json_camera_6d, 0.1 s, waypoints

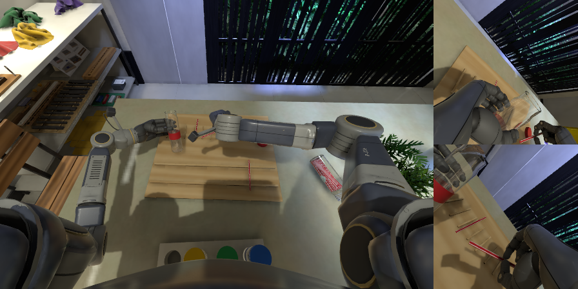R 7 -55 679, 10 40 91, -28 -87 41, 0, tips 17 37 107, 19 54 109, 7 45 63, -10 42 56, -22 42 51. L -180 -74 666, 100 -3 4, 5 46 -89, 41, tips 15 -18 124, 22 -74 125, 4 -74 126, -12 -74 122, -27 -69 109. Base. Head 0 57. Camera 668, 0 -54 -84
{"right": {"position": [0.007, -0.055, 0.679], "rotation": [-0.954, 0.300, -0.023, -0.282, -0.865, 0.415], "gripper": 0.000, "thumb": [0.017, 0.037, 0.107], "index": [0.019, 0.054, 0.109], "middle": [0.007, 0.045, 0.063], "ring": [-0.010, 0.042, 0.056], "little": [-0.022, 0.042, 0.051]}, "left": {"position": [-0.180, -0.074, 0.666], "rotation": [-0.012, -0.888, -0.461, 0.046, 0.460, -0.887], "gripper": 0.041, "thumb": [0.015, -0.018, 0.124], "index": [0.022, -0.074, 0.125], "middle": [0.004, -0.074, 0.126], "ring": [-0.012, -0.074, 0.122], "little": [-0.027, -0.069, 0.109]}, "base": [0.000, 0.000, 0.000], "head": [0.000, 0.999]}

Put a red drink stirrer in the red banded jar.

{"right": {"position": [-0.042, -0.116, 0.648], "rotation": [-0.714, 0.699, 0.034, -0.678, -0.703, 0.217], "gripper": 0.000, "thumb": [0.018, 0.044, 0.104], "index": [0.020, 0.048, 0.105], "middle": [0.006, 0.045, 0.063], "ring": [-0.010, 0.042, 0.057], "little": [-0.021, 0.041, 0.053]}, "left": {"position": [-0.180, -0.075, 0.666], "rotation": [-0.008, -0.887, -0.461, 0.047, 0.460, -0.887], "gripper": 0.026, "thumb": [0.017, -0.057, 0.111], "index": [0.021, -0.053, 0.120], "middle": [0.005, -0.061, 0.122], "ring": [-0.012, -0.069, 0.121], "little": [-0.027, -0.068, 0.109]}, "base": [0.000, 0.000, 0.001], "head": [-0.001, 0.997]}
